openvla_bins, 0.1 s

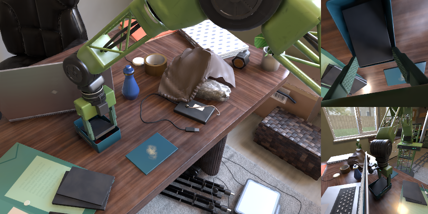R -187 74 893, 6 77 64, 72 -47 51, 76. Camera 722, -1 -73 -68

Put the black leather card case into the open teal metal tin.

128 128 128 128 128 128 223
